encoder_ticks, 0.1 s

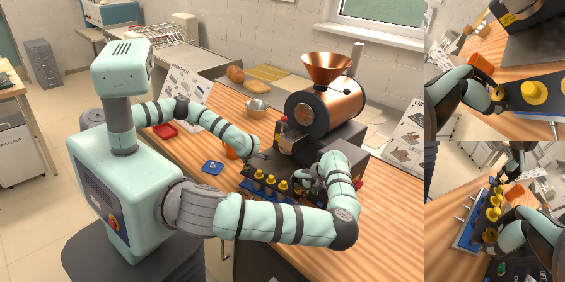R joints 59 63 -59 82 135 -74 -41, 504 -251 125, 0 0 -100, 15 99 0, 21, tips 13 16 104, 13 63 105, 5 36 61. L joints 89 14 -85 81 102 -125 171, 476 -30 126, 0 0 -100, -75 -66 0, 20, tips 13 -17 104, 14 -62 105, 5 -36 57. Torso joints 344. Base. Camera -247 -559 870, 58 58 -57, 70 -71 -1
2714,2770,1380,2984,3579,1204,1585,21,13,16,104,13,63,105,5,36,61,3055,2206,1082,2975,3205,629,3992,20,13,-17,104,14,-62,105,5,-36,57,344,0,0,2048

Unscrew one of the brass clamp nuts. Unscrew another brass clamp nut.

2707,2788,1375,3017,3538,1261,1638,21,13,16,104,13,63,105,5,36,62,3040,2221,1094,3005,3156,650,3931,21,13,-16,104,13,-62,105,5,-36,61,344,0,0,2048
